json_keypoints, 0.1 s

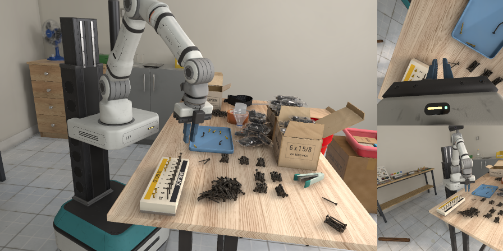R 549 -162 80, -15 9 -98, 51 86 0, 12. Base. Camera 969 -876 412, -48 81 -33, 85 52 4
{"arm": {"points": [568.0, -172.6, 198.3, 541.2, -175.6, 80.2, 557.7, -147.7, 80.2]}, "base": [0.0, 0.0, 0.000]}

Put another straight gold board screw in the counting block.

{"arm": {"points": [578.4, -142.3, 189.1, 537.7, -133.1, 75.4, 556.1, -106.4, 75.6]}, "base": [-0.2, 0.0, 0.000]}
